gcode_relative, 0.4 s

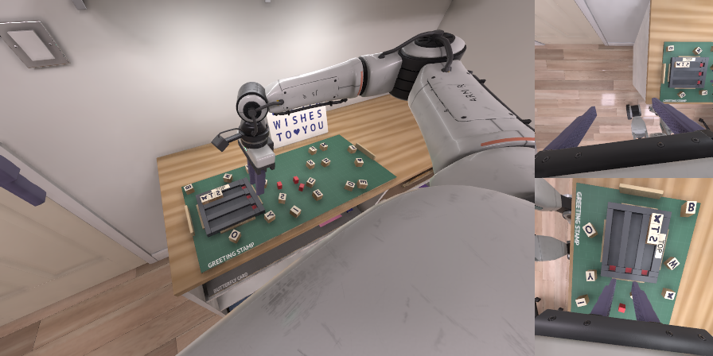R 441 -223 73, 1 0 -100, 99 -16 1, 36. L 440 199 297, 0 0 -100, 0 -100 0, 128. Base. Camera 135 -46 491, 55 -39 -74, -58 -82 0

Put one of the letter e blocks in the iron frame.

T1 G91 G1 X-61.1 Y-88.0 Z0.6
